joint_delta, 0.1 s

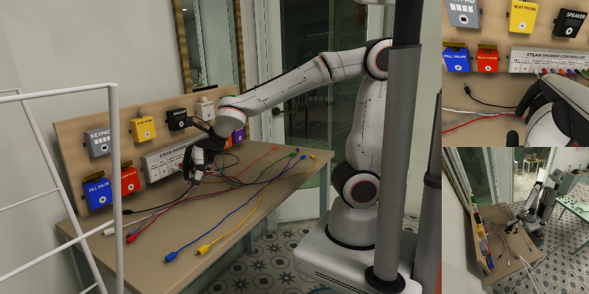R joints -36 -14 124 -45 44 81, 509 270 105, 14 40 -91, 90 -43 -5, 16, tips 24 40 155, 25 93 156, 9 62 106, -14 57 93, -30 55 84. Torso joints 326. Base. Camera -161 821 485, 65 -70 -30, -75 -65 -10

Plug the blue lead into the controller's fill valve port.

R453502510520464484499t500500500i500500500m500500500r500499499l501499499 B500500500
